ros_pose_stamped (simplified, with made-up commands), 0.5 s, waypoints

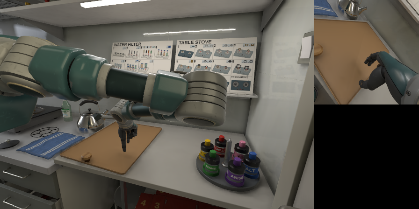R 381 -173 938, -1 0 -100, 93 37 -1, 56, tips 14 11 124, 24 83 125, 7 83 125, -10 40 66, -22 39 60. Base. Camera -174 -502 1303, 92 29 -27, 31 -95 0
pose: {position: {x: 0.3807, y: -0.1728, z: 0.9381}, orientation: {x: -0.561, y: -0.828, z: 0.001, w: 0.005}}
gripper: {position: 0.0564}
thumb: {thumb_x: 0.0144, thumb_y: 0.0112, thumb_z: 0.1241}
index: {index_x: 0.0235, index_y: 0.0825, index_z: 0.1251}
middle: {middle_x: 0.0067, middle_y: 0.0826, middle_z: 0.1251}
ring: {ring_x: -0.0101, ring_y: 0.0398, ring_z: 0.0657}
little: {little_x: -0.0216, little_y: 0.0387, little_z: 0.0598}
base: {forward: 0.0000, left: 0.0000, turn_left: 0.000}

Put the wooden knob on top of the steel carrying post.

pose: {position: {x: 0.3509, y: -0.0979, z: 0.9348}, orientation: {x: -0.293, y: -0.956, z: 0.000, w: 0.005}}
gripper: {position: 0.0566}
thumb: {thumb_x: 0.0148, thumb_y: 0.0115, thumb_z: 0.1241}
index: {index_x: 0.0237, index_y: 0.0828, index_z: 0.1249}
ring: {ring_x: -0.0102, ring_y: 0.0398, ring_z: 0.0656}
little: {little_x: -0.0214, little_y: 0.0387, little_z: 0.0599}
